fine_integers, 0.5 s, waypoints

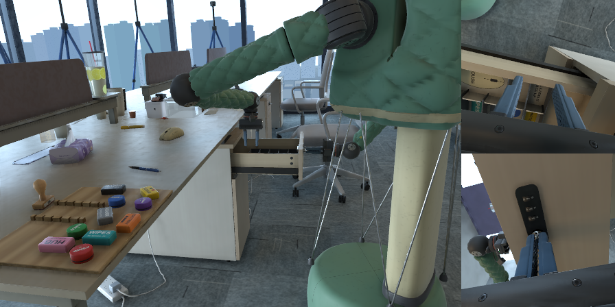R 450 -250 605, 87 49 0, 0 0 -100, 4. L 625 -5 677, -3 7 -100, 87 50 1, 44. Base. Camera -412 1295 1140, 64 -71 -29, -75 -66 -5
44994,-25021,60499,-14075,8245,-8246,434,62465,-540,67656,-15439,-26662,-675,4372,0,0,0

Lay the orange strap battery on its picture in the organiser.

44956,-25147,60468,-14063,8275,-8264,12,54591,15821,72935,-14954,-25909,-1341,4372,-3,5,5
